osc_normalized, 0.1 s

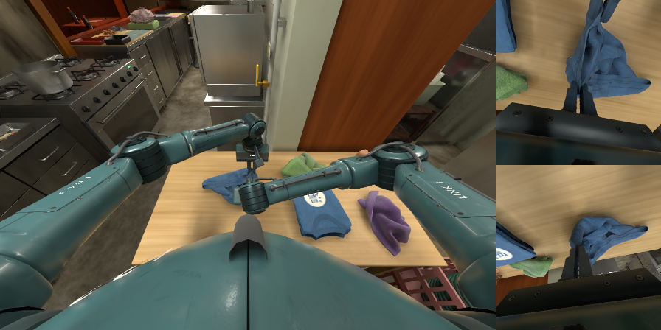R 407 -14 914, 53 0 -85, 0 100 0, 4. L 521 -15 913, 0 0 -100, 0 100 0, 7. Base. Head 0 49. Camera 107 0 1416, 66 0 -75, 0 -100 0

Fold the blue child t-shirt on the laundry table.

[-0.011, -0.031, -0.054, 0.000, 0.000, 0.000, 0.98, -0.011, -0.034, -0.056, 0.000, 0.000, 0.000, 0.92, 0.000, 0.000, 0.000, 0.000, 0.000]
